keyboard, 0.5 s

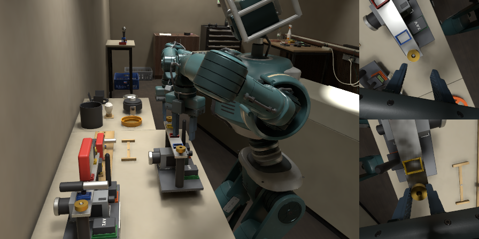R -23 440 1186, 0 100 -2, -99 0 -16, 28. L 27 384 899, 1 100 -1, 83 -1 -55, 46. Base. Camera 628, 1 35 94, 100 -4 0

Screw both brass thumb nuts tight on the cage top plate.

R> x10 L> a3 f28 w15 q14
